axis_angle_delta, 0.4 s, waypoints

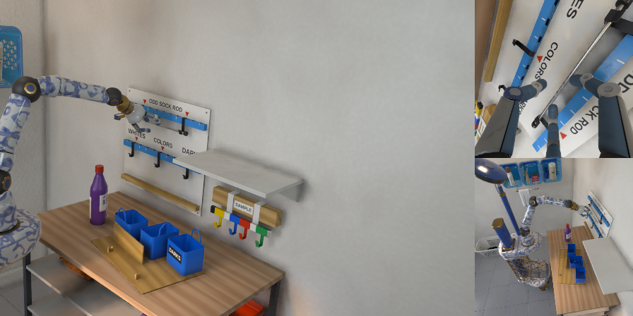R 743 -11 1243, 82 1 -57, 57 0 82, 49, tips 0 -22 150, 34 17 146, -34 18 145. Base. Camera -629 -1523 1759, 77 57 -30, 62 -78 11

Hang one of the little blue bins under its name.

position: -0.5 -0.1 0.1; rotation: -0.03 0.99 -0.14 0.3; gripper: 4.6; thumb: 0.0 0.6 -0.3; index: 0.0 0.2 0.1; middle: 0.0 0.1 0.1
base: 0.0 0.0 0.0
